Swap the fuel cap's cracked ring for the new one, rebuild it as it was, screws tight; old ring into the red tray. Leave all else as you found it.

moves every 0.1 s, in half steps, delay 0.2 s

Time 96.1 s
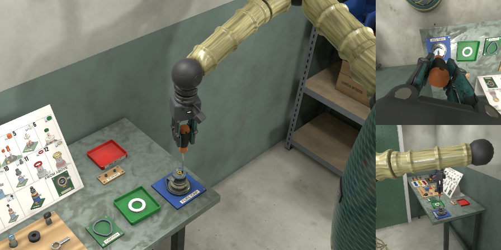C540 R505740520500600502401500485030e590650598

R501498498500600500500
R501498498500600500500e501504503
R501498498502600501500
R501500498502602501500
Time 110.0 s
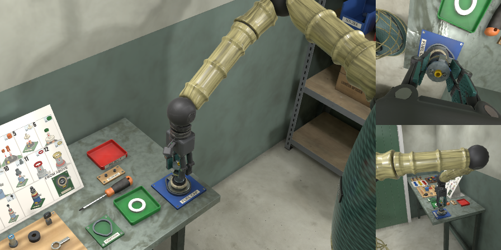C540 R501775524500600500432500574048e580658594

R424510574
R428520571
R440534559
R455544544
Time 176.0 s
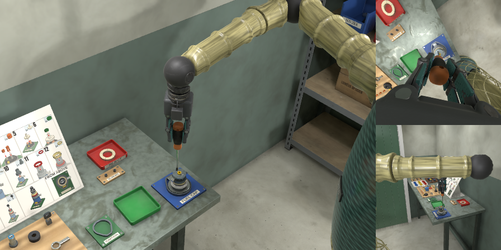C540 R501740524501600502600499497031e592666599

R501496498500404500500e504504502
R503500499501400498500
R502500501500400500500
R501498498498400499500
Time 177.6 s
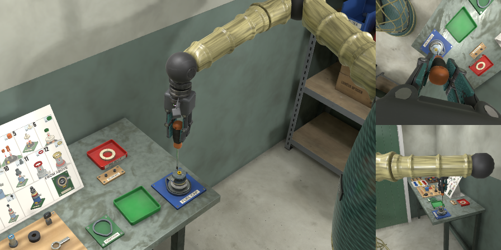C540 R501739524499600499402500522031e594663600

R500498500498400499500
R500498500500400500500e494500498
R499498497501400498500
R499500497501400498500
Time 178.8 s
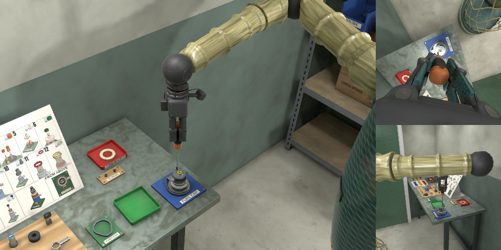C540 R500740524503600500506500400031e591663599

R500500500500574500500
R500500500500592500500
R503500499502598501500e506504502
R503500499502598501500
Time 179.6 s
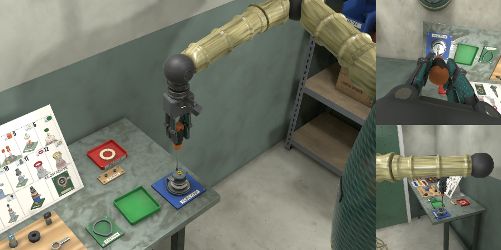C540 R500740524501600498407500463031e593664600

R503500499500600500500e504504502
R501500498500600500500
R501500498500600500500
R501500498500600500500e500504500
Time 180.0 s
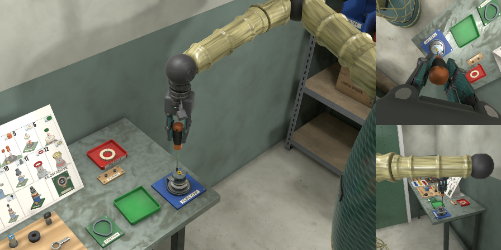C540 R501740524499600499411500546031e594665600

R501500498500600500500
R501500498502600501500
R501500498502600501500e497506501
R501502498500600500500
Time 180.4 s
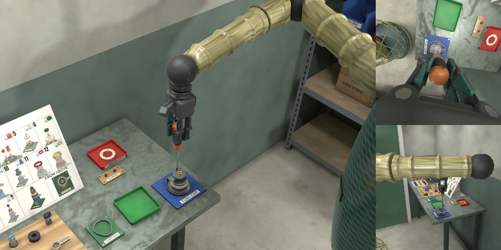C540 R501740524498600500459499591031e594665600

R501502498500600500500
R499502497502600501500
R499502497502598501500e494504499
R499502497500600500500
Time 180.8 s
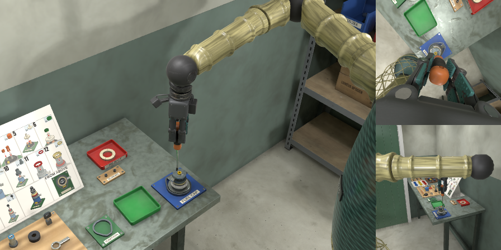C540 R501740524499600502532499595031e593665600

R501502498499600502500
R501502498499600502500e497506501
R499502497499600502500
R499502497500602500500
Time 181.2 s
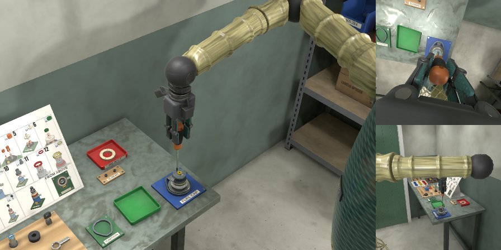C540 R501741524500600503588499547031e592666600

R498502499500588500500
R500502500500548500500
R501502498499516502500
hold
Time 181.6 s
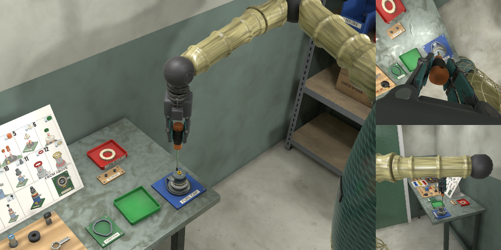C540 R501741524501600503599499489031e591666599

hold
R498494499500482500500
R498488499500462500500
R501488498498434499500e504506502
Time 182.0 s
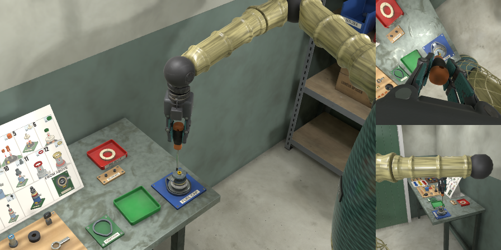C540 R501740524501600503600499492031e591665599

R503494499498412499500e504508502
R503500499500402500500
R500498500500400500500
R500498500501400498500e503502503
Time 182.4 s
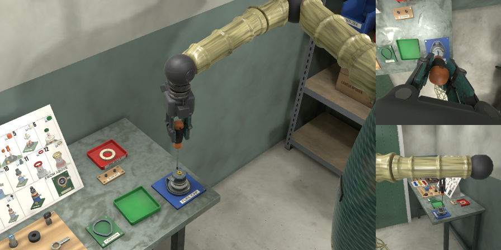C540 R501739524500600502587499550031e592665600

R501498498501400498500
R501500498500400500500
R500498500498398499500
R502500501498398499500e507504503
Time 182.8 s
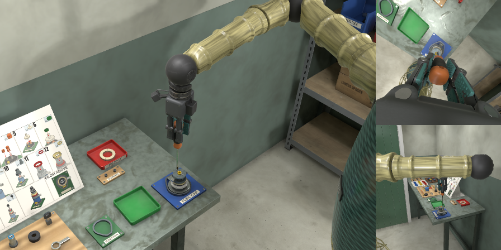C540 R501739524498600502519499598031e593665600

R500498500498400499500
R501500498501400498500
R499498497500400500500
R499498497500400500500e502500501
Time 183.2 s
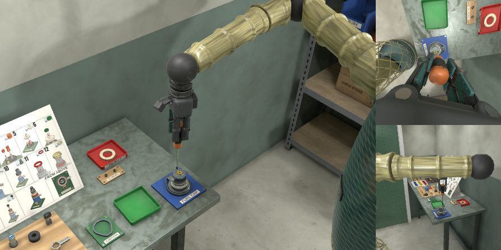C540 R501739524498600500454499589031e594665600

R500498500498400499500
R500500500499402497500
R498498499501400498500e497502501
R499498497500398500500
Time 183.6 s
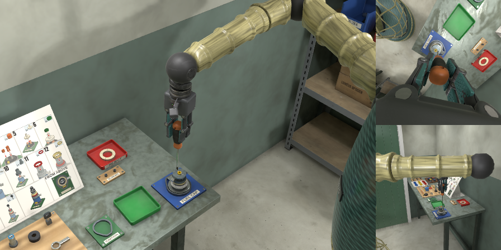C540 R501739524499600498406500533031e594664600

R499500497500400500500
R500500500500400500500
R500498500500400500500e498504499
R499498497499398497500
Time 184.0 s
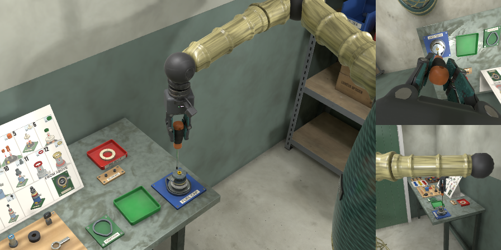C540 R501739524500600498409500459031e593663600

R499498497499398497500
R499496497500400500500
R501500498500402500500e496498498
R501500498501422498500
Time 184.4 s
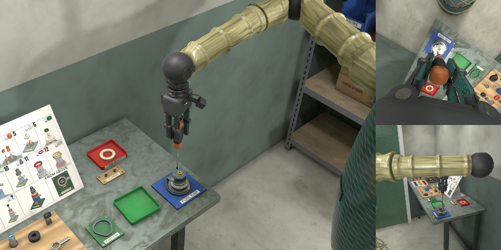C540 R500739524502600499471500404031e592663600

R501502498500446500500
R501506498500472500500
R501508498
R501506498500524500500e500510500
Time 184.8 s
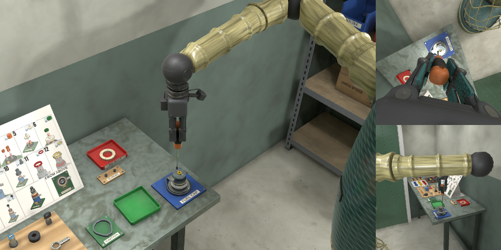C540 R500740524502600500505500400031e591663599

R500502500500560500500
R500500500500584500500
R500500500502594501500
R501500498502600501500
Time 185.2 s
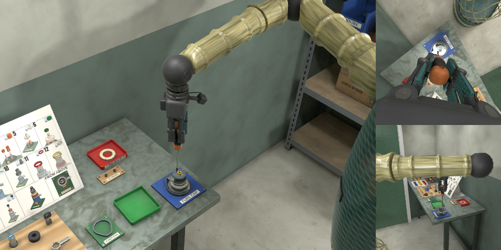C540 R500741524502600499468500405031e592664599

R501500498501600503500e507510503
R503500499501600503500
R502500501499600502500
R500500500500600500500e504504502
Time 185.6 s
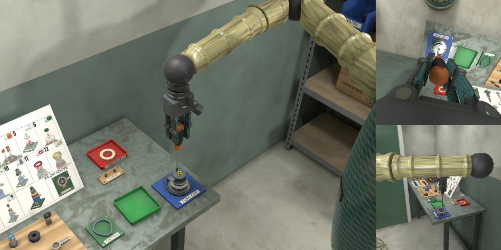C540 R501741524500600499408500462031e593665600

R501500498500600500500
R501502498502598501500
R501502498500600500500e500504500
R501500498500600500500
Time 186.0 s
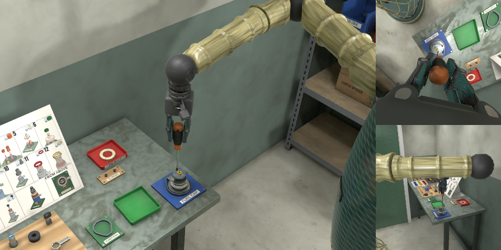C540 R501741524499600499404500526031e594665600

R501500498500600500500
R501502498500602500500e497506501
R502502496502600501500
R501500498502600501500
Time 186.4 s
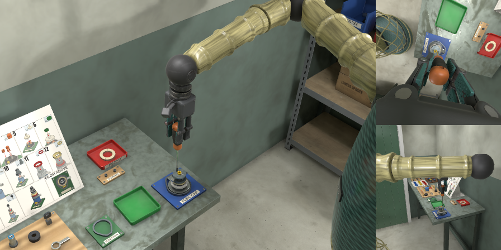C540 R501741524498600500449499586031e594665600

R501502498500600500500e496504500
R499502497500600500500
R501502498502600501500e494506499
R501502498502600501500
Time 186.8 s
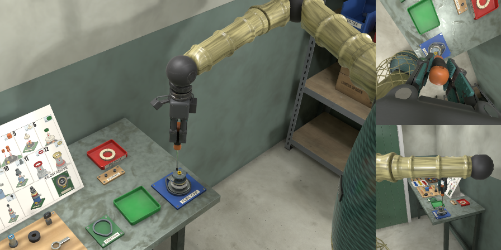C540 R501741524499600502522499598031e593666600

R501502498499600502500
R500502500499600502500
R498502499500600500500
R499502497502600501500
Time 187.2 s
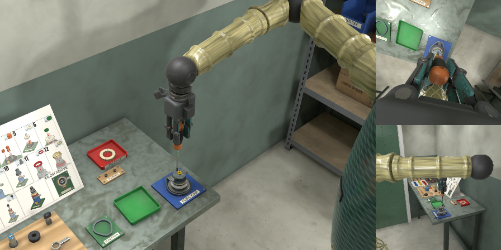C540 R501741524500600502588499548031e592666600

R499502497502600501500
R498502499500572500500
R500502500500532500500
hold
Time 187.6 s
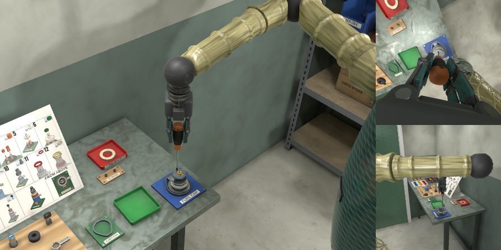C540 R501741524501600502599499489031e591665599

hold
R501500498500496500500
R501494498500484500500
R500488500500464500500
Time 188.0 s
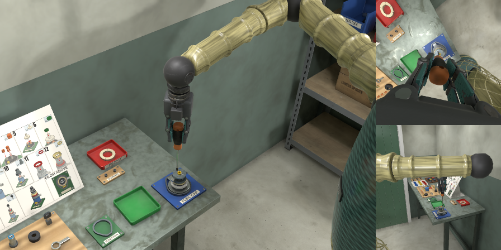C540 R501741524501600503599499489031e591665599

R500488500501436498500
R501494498499412497500
R502498496498402499500e506522502
R501498498500400500500
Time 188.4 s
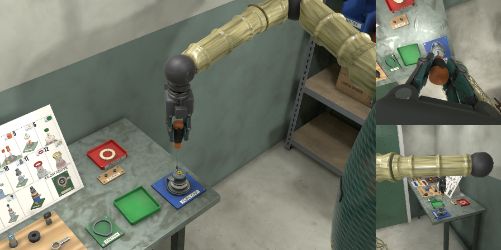C540 R501739524501600503594498533031e592663599

R502502501500400500500
R500498500498400499500e506500502
R501498498498402499500
R500500500500400500500
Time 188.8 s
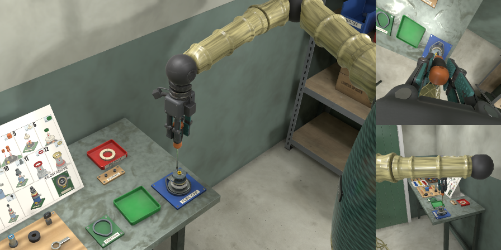C540 R501739524499600502546499589031e593666600

R500498500500400500500e504500502
R500498500501398498500
R501500498501398498500
R499500497498400499500e502500501
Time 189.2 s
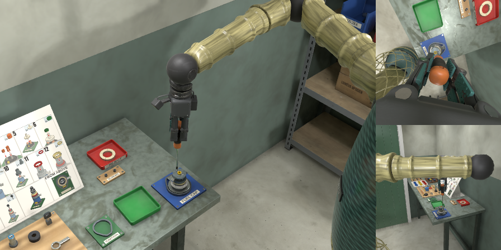C540 R501739524498600501472499596031e594665600

R501498498498400499500
R500498500500398500500
R500498500500400500500e498502499
R498498499501400498500
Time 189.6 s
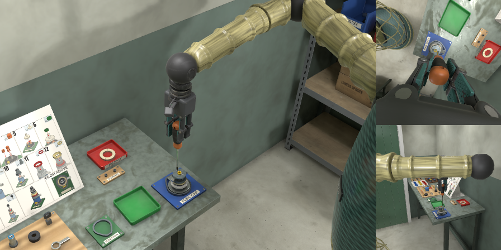C540 R501739524498600499413499550031e594664600

R498500499501400498500
R499500497498400499500
R499498497498400499500e496500498
R500498500500400500500
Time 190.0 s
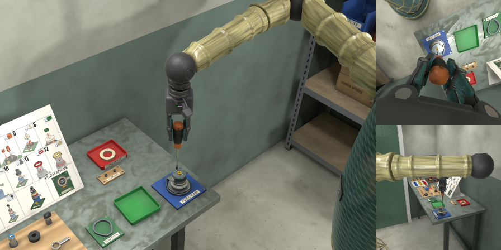C540 R501739524500600498405500468031e594664600

R501498498501400498500e494504499
R499498497501400498500
R499500497500400500500
R501500498498402499500
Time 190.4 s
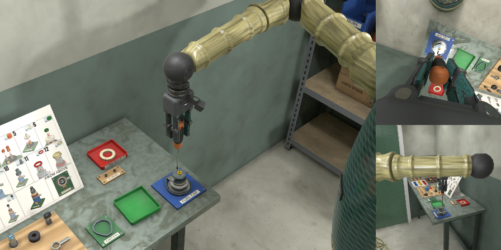C540 R500739524502600499454500411031e592664600

R501498498500420500500e498502499
R501500498500448500500
R501506498501472498500
R499508497500492500500
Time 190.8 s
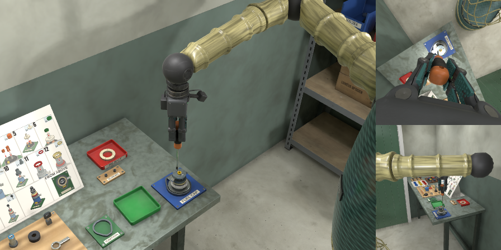C540 R501740524502600500501500400031e592664600

R501508498500526500500
R501502498500560500500
R500500500500584500500e504504502
R500500500500596500500
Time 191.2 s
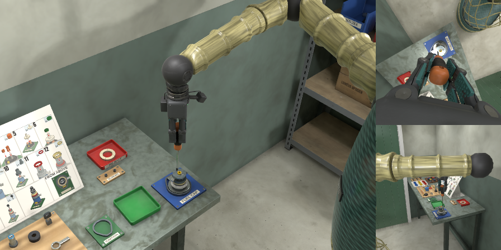C540 R500741524502600500476500403031e592664599

R500500500499602502500
R503500499501604503500e507506503
R501500498502600501500
R500500500500600500500
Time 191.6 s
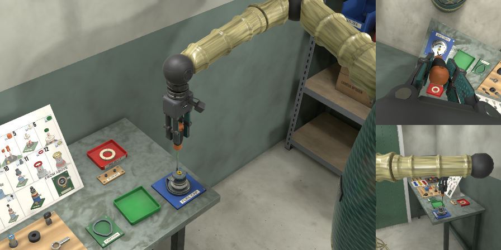C540 R501741524501600499421500439031e593665600

R500502500500600500500e505506504
R501502498499600502500
R501502498501598503500
R501504498500598500500e501502503
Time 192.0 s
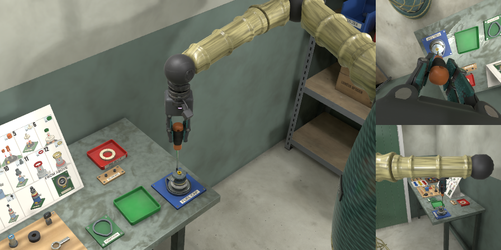C540 R501741524500600498400500510031e594666600

R501504498500598500500
R501504498502600501500
R501504498502600501500e497508501
R501504498500602500500
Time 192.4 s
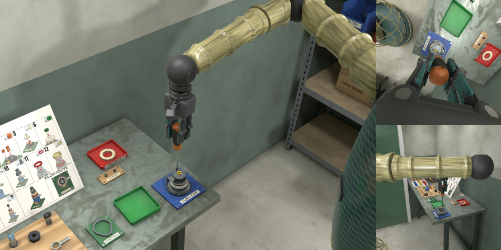C540 R501741524498600499433499574031e594665600

R501504498500586500500
R501504498500546500500
R501504498500516500500
hold
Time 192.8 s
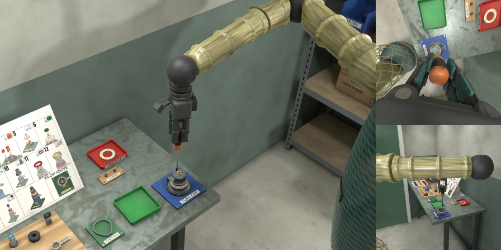C540 R501741524498600501483499598031e594666600

hold
R500502500500492500500
R500500500500482500500
R499494497
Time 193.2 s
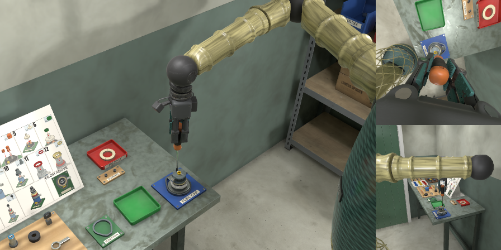C540 R501741524498600500482499598031e594666600

R499484497500488500500
R501476494500456500500e500498500
R503474493501422498500e500496500
R504484491501406498500e496494498
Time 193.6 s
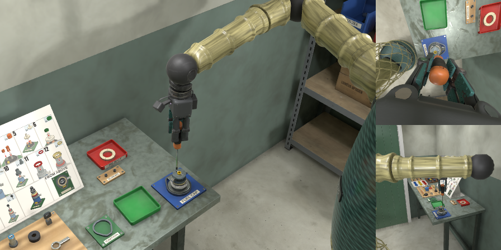C540 R501738524498600500463499593031e594665600

R501494492500404500500e498500499
R499500491498402499500
R501500492498402499500
R501498492500404500500
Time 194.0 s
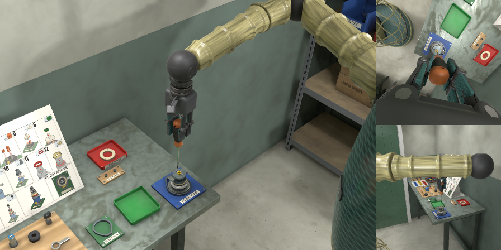C540 R501736522499600499411500545031e594665600

R502498490501404498500e494500499
R502498490501404498500e491504496
R502500490498404499500e494498498
R502500490498402499500e493500497
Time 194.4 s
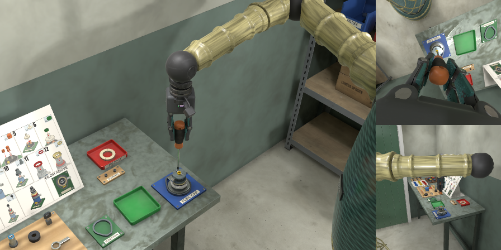C540 R502736521500600499404500474031e592664600

R501498492500402500500e491502496
R501498494500402500500
R500498496501404498500
R499498497501404498500
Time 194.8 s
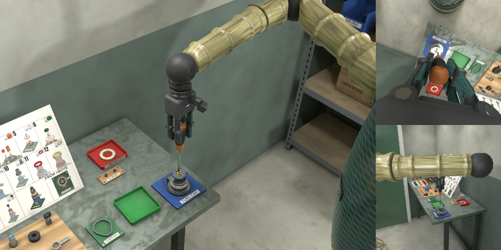C540 R502736519501600499447500415031e591664599

R499500497500408500500e494502498
R501500498500442500500
R503500499500480500500
R501498498
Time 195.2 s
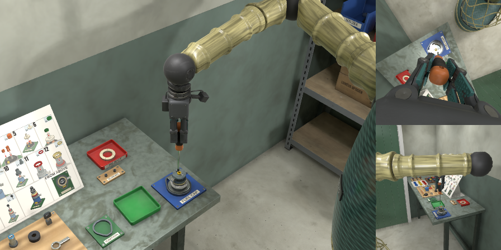C540 R502736519502600500505500400031e589664599

hold
hold
hold
hold
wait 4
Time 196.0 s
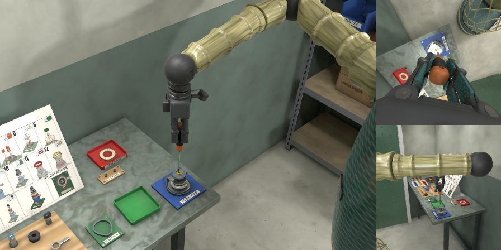C540 R502736519502600500506500400031e590664599

R510504502
R520508504
R516510503
R506510501
R501512498
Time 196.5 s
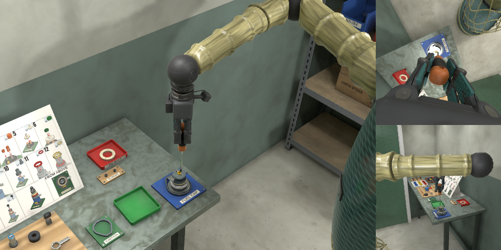C540 R505738520502600500506500400031e592664600

R499512497500504500500
R499506497500532500500
R500502500500564500500
R500502500500586500500e504508502
